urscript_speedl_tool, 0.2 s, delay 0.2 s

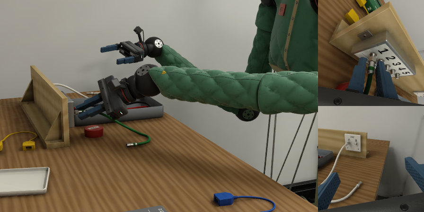R -187 316 1986, -80 7 -60, -59 -27 76, 110. L -212 372 1350, -90 44 5, -29 -67 69, 17. Camera 452, 0 25 97, 100 0 0

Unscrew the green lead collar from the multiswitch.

speedl(in_tool([-0.001, -0.001, 0.003, 0.00, 0.00, 0.00]), a=5) # right
rq_move(0) # right
speedl(in_tool([-0.001, 0.001, 0.004, 1.27, 0.00, 1.75]), a=5) # left
rq_move(215) # left
